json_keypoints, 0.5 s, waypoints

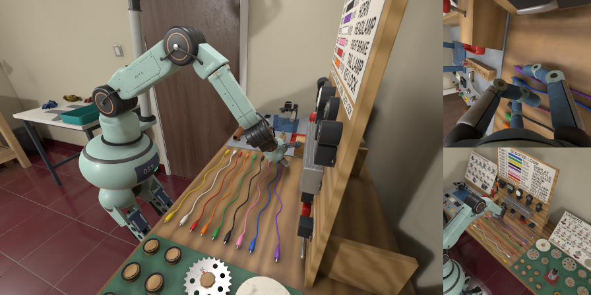R 608 200 855, 30 66 -69, -30 -63 -72, 29, tips 0 29 103, 17 10 146, -17 9 146. Base. Camera 658 -554 1305, -35 80 -48, 92 38 -4
{"arm": {"points": [572.2, 121.3, 937.7, 615.6, 215.2, 872.3, 601.1, 184.6, 837.0], "thumb": [0.0, 28.9, 102.5], "index": [16.8, 9.6, 146.5], "middle": [-16.8, 9.1, 146.4]}, "base": [0.0, 0.0, 0.000]}

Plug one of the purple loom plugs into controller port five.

{"arm": {"points": [597.6, 121.7, 931.7, 617.7, 223.4, 866.5, 610.6, 190.7, 831.3], "thumb": [0.0, 28.3, 102.1], "index": [16.8, 9.6, 146.4], "middle": [-16.4, 8.4, 146.5]}, "base": [-0.1, 0.0, 0.000]}
